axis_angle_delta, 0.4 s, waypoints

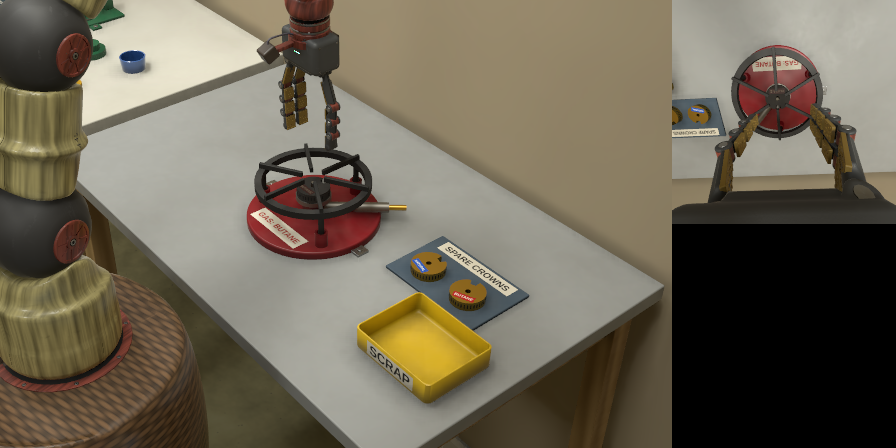R 607 39 172, 1 0 -100, 24 97 0, 85. Camera -505 -875 1043, 63 49 -60, 61 -79 0

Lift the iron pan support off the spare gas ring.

position: -1.3 0.0 -3.4; rotation: 0.71 0.71 -0.07 0.2
